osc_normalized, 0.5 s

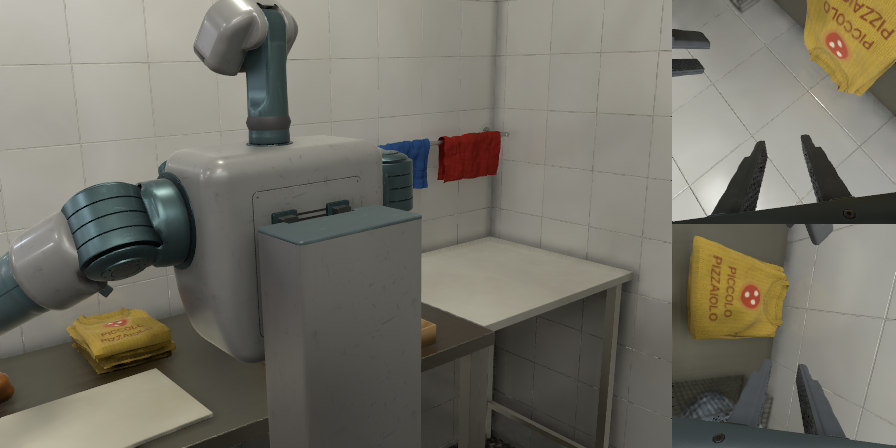R 740 -87 289, 69 -3 -72, 72 -3 69, 33. L 756 94 274, 90 -37 -22, 1 52 -85, 45. Base. Camera -773 527 710, 77 -60 -24, -62 -78 -2

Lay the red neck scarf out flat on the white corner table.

[-0.057, -0.177, 0.092, -0.014, -0.459, -0.019, 0.44, -0.151, -0.184, 0.072, -0.245, -0.161, 0.128, 0.29, 0.000, 0.000, 0.000]
